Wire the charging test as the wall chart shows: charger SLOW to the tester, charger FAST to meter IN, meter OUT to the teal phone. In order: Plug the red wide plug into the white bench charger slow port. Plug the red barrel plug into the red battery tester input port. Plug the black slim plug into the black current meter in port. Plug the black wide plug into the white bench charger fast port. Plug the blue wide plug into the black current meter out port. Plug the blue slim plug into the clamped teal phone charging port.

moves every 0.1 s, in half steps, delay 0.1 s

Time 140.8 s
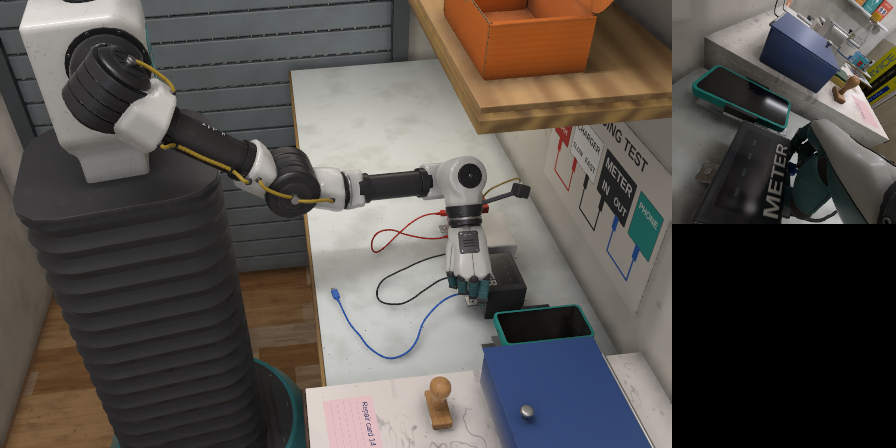C541 R558723454511599497493498400004t514533607i518559610m507545562r490543556l478542551e475669476

R514494504500502500500
R516494503
hold
R516494503t506518489
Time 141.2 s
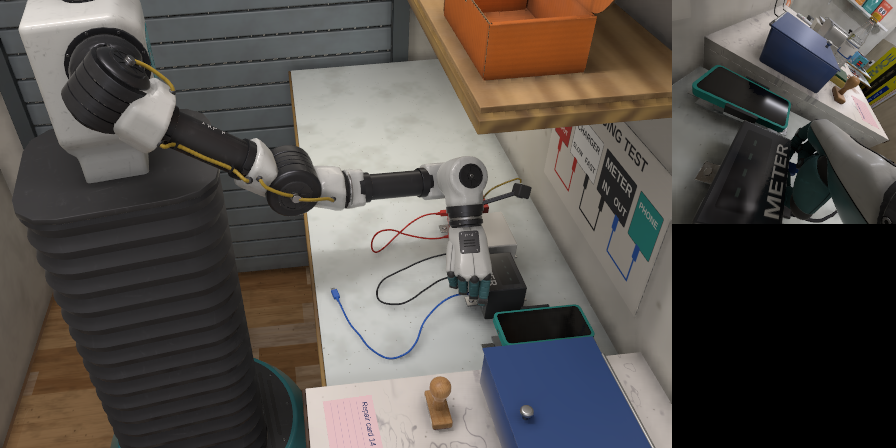C541 R559723454511599497492498400004t514533606i518559610m507545562r490543556l478542551e476668476

hold
hold
hold
hold
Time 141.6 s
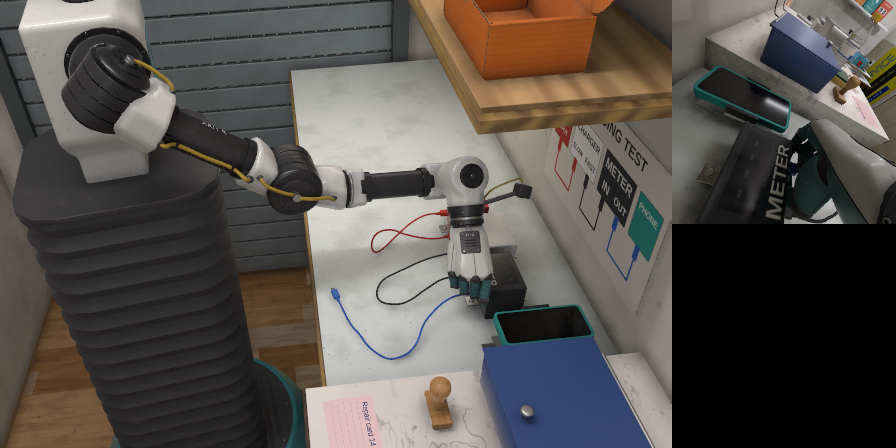C541 R559723454511599497492498400003t512534606i518559610m507545562r490543556l478542551e476668476

hold
hold
R509492501504494499500t504510495i502488493
R504492501506488498500t500501500i500499500
R502492499508484499500t500498500i500502500
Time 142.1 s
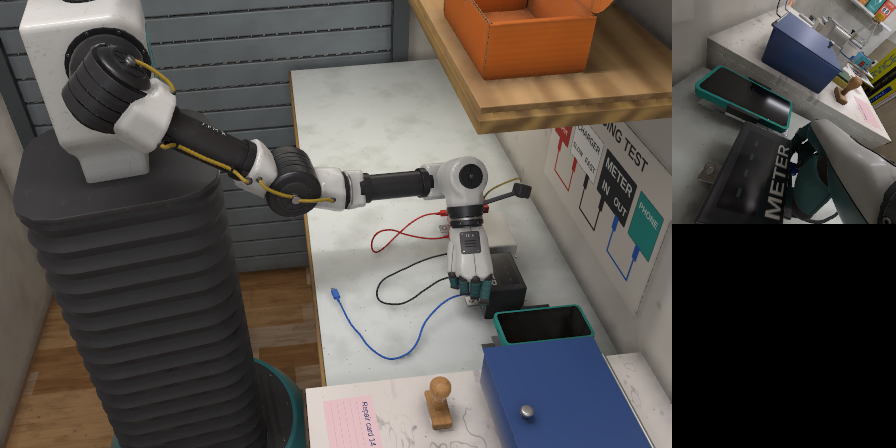C541 R559723454511599499495499400004t512534606i518559610m507545562r490543556l478542551e476669476

R499490498509484501500t500495501i500504500
R497488497508488499500t500492500i499509498m500499502r500499502l500499501
R495482498504492499500t503492501i499509498m500498507r500498504l500499502
R493476498502496499500t504498500i499507498m500499508r500496505l501498505
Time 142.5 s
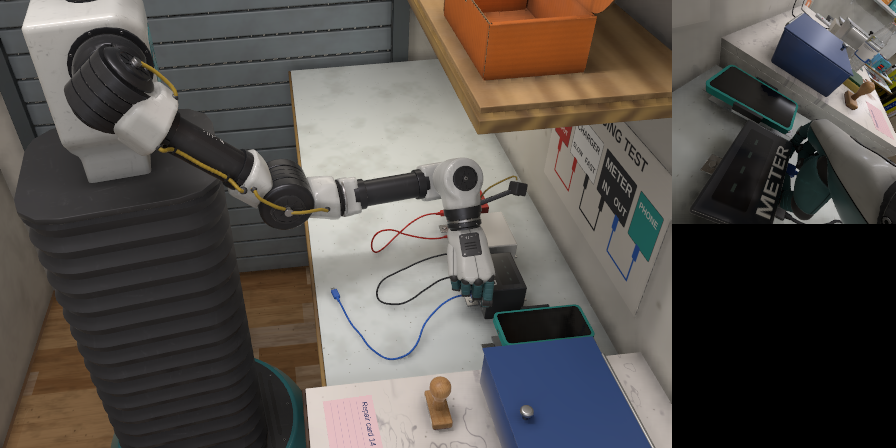C541 R559722454512599505504504400013t512527607i517566609m507545564r490543557l478542551e472673474

R489470500i500503498m500499507r500499506l500499503
R485464501501498502500t502502499i500499499m499500505r500500504l501498505
R477462502501492502500i500497500r500501503
R464468506501478502500t501500500i500497501m500500502r500500502
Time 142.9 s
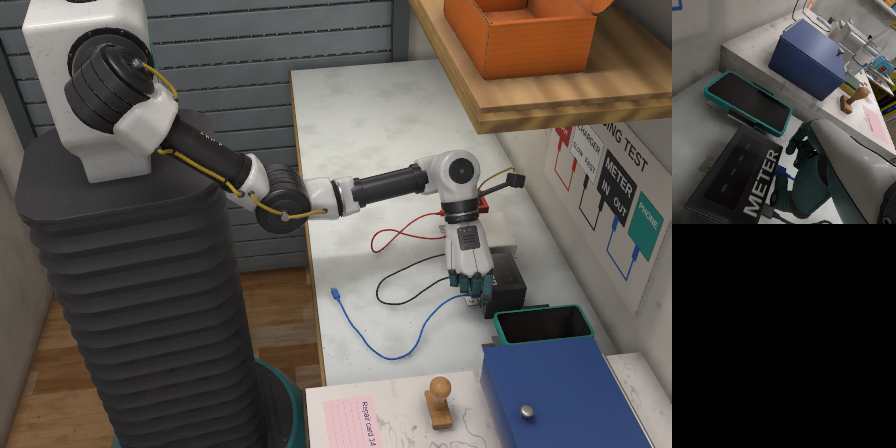C541 R557717453511599506506505400015t516526607i517570607m506543572r490541563l478539557e470675473

R448480510503460503500t501500500r500500502l500500502
R429492515503440503500
R415498517505424502500r500500501
R403504520504412501500
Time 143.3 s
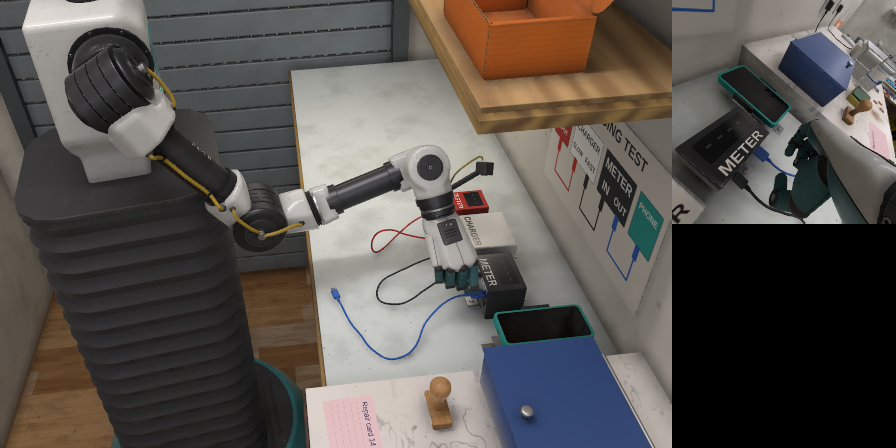C541 R547714455507599510535507407013t517527606i517567608m506543574r490541565l478539559e460684471

R399506521504406499500
R394510523503400497500
R394510525502400495500
R392512525502400493500
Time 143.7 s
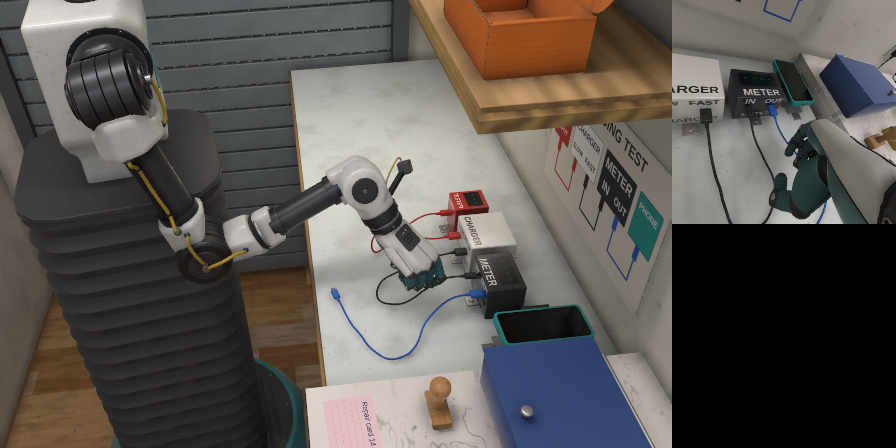C541 R527716460499599515584509446013t517527606i517567608m506543574r490541566l478539559e435695464

R393514527499400492500
R392516530499400492500
R394516531499404492500
R410522528502420493500
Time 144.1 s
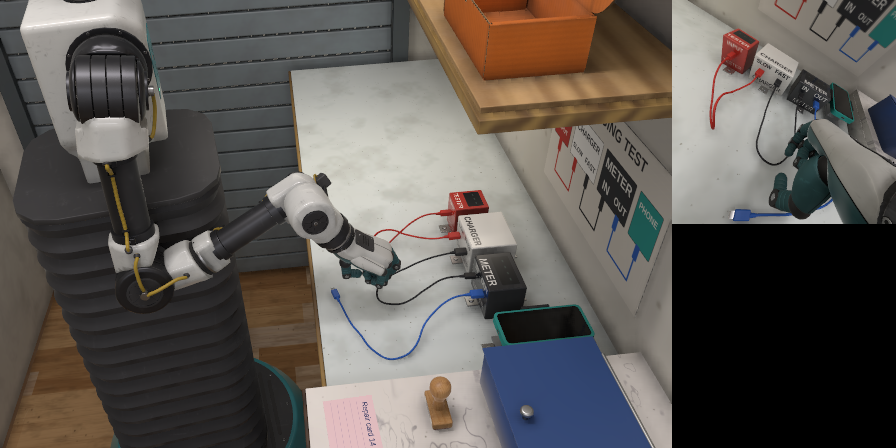C541 R506719465495599512599503509013t517527606i517567608m507543574r490541566l478539559e412696448

R431530522502438495500
R460540514501462497500
R484544508500482500500
R498532505
